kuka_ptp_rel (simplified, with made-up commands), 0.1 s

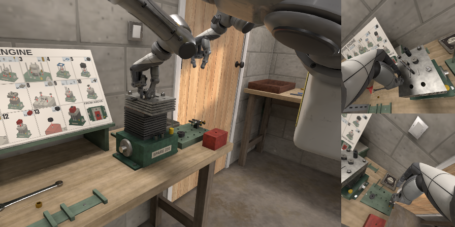R joints 93 81 -87 134 62 -68 82, 592 -248 352, 0 0 -100, 100 -1 0, 12, tips 15 30 134, 16 70 136, 7 47 80, -11 44 71. L joints 102 39 -102 120 60 -80 125, 611 17 256, 0 1 -100, -96 -27 0, 3, tips 16 -37 134, 17 -63 136, 7 -48 74, -11 -43 65. Torso joints 690. Base. Camera 42 512 422, 64 -71 -29, -73 -68 6

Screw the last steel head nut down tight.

R: GRIP(11.5)
L: PTP_REL {A1 -0.83, A2 2.33, A3 -0.35, A4 0.35, A5 -2.72, A6 6.56, A7 -8.53}
L: GRIP(0.0)
L: SET_thumb({thumb_x 0.0, thumb_y -1.2, thumb_z -0.1})
L: SET_index({index_x 0.0, index_y 1.1, index_z 0.0})
L: SET_middle({middle_x 0.0, middle_y -0.1, middle_z -1.8})
L: SET_ring({ring_x 0.0, ring_y 0.1, ring_z -1.0})
